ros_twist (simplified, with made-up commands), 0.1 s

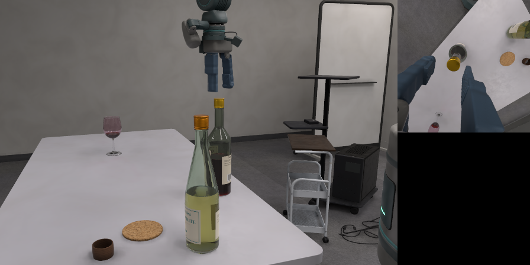R 629 -190 335, 0 0 -100, 28 96 0, 56. Camera 195 731 417, 46 -87 -21, -89 -46 -1

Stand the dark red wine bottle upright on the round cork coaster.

twist: {linear: {x: -0.005, y: -0.015, z: -0.115}, angular: {x: 0.00, y: 0.00, z: 0.00}}
gripper: {position: 0.051}
